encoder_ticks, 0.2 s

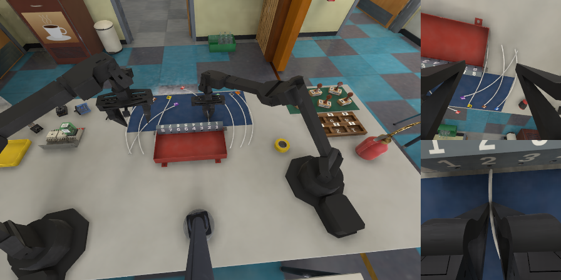R joints 37 45 59 9 84 44, 459 -136 21, -19 4 -98, 16 99 1, 2. L joints 51 15 72 0 94 50, 328 136 214, -2 1 -100, 2 100 1, 66. Camera -91 -16 654, 55 -13 -83, -23 -97 0
2465,2565,2716,2145,3000,2549,2,2629,2214,2872,2052,3121,2618,66

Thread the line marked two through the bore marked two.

2464,2564,2718,2145,2999,2548,0,2629,2214,2872,2052,3121,2618,66
